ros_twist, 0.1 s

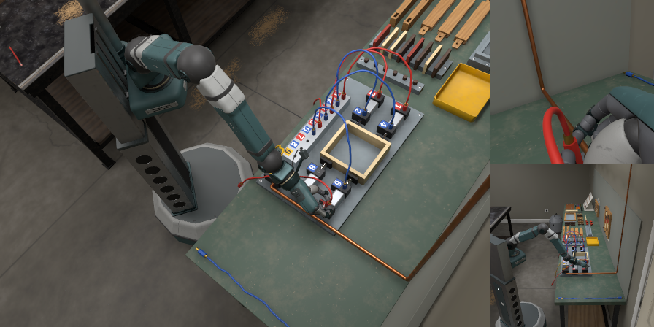R 502 -557 910, 73 -13 -67, -14 -99 3, 1, tips 20 34 106, 18 56 108, 6 45 63. Base. Camera 326 -1014 2100, -3 50 -87, 96 -22 -16

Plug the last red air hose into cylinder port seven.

twist: {linear: {x: 0.012, y: -0.004, z: -0.006}, angular: {x: -0.19, y: -0.25, z: -0.09}}
gripper: {position: 0.000}
thumb: {thumb_x: 0.000, thumb_y: 0.000, thumb_z: 0.000}
index: {index_x: 0.000, index_y: 0.000, index_z: 0.000}
middle: {middle_x: 0.000, middle_y: 0.000, middle_z: 0.000}
cmd_vel: {linear: {x: 0.000, y: 0.000}, angular: {z: 0.00}}
